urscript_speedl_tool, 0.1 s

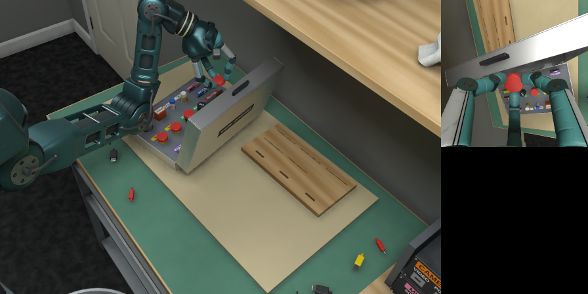R 2 746 903, 34 94 -3, -94 34 3, 28, tips 0 -24 152, 18 10 152, -19 11 152. Base. Camera 1900, 1 75 67, 100 -1 0

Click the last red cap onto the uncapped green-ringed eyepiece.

speedl(in_tool([-0.198, 0.107, 0.156, -0.33, -0.07, -0.53]), a=5)
rq_move(233)
set_thumb([0.000, 0.000, 0.000])
set_index([0.000, 0.000, 0.000])
set_middle([0.000, 0.000, 0.000])
set_base([0.000, 0.000, 0.00])
